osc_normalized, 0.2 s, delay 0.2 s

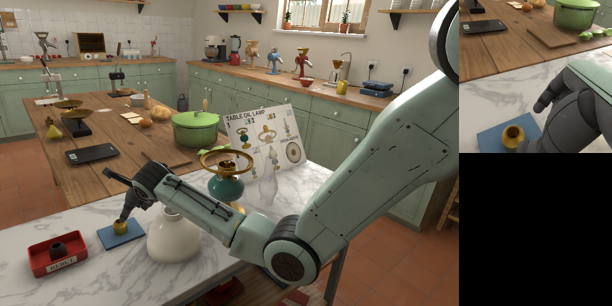R 710 247 95, 34 37 -86, 74 -67 0, 30, tips 19 22 149, 19 90 151, 8 52 89, -13 48 79. Camera -26 415 614, 74 -53 -41, -56 -82 4

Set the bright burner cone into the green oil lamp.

[0.043, 0.057, -0.116, 0.000, 0.000, 0.000, 0.41, 0.000, 0.000, 0.000, 0.000, 0.000, 0.000, 0.000, 0.000, 0.000, 0.000, 0.000, 0.000]
